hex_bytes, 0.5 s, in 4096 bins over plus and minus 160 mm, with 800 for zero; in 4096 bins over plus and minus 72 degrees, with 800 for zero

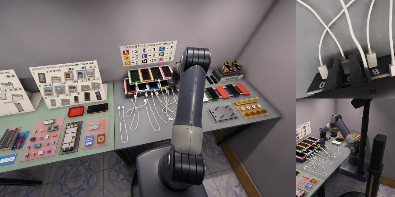R 204 699 620, 0 100 -1, -98 0 -20, 15. Base. Head -11 52. Camera 735, 0 79 61, 100 0 0

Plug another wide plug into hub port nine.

81A8017FE801808804BA5805800800800800
